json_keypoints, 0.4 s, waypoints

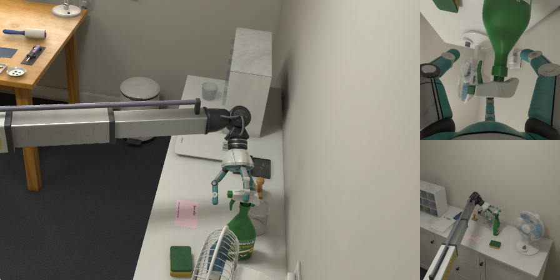R 787 -570 1043, -44 -63 -63, 64 -72 27, 117, tips 0 -66 147, 57 33 147, -57 33 147. Camera -68 -1303 2077, 56 58 -60, 77 -63 11
{"arm": {"points": [840.2, -493.6, 1119.6, 743.5, -520.5, 1024.7, 830.8, -618.9, 1062.1], "thumb": [0.0, -66.3, 147.0], "index": [57.4, 33.4, 146.9], "middle": [-57.4, 33.4, 146.9]}}

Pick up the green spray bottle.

{"arm": {"points": [843.2, -513.3, 1119.5, 747.6, -537.6, 1026.1, 822.6, -634.1, 1061.1], "thumb": [0.0, -61.3, 147.0], "index": [54.2, 31.5, 147.1], "middle": [-52.4, 30.3, 146.2]}}
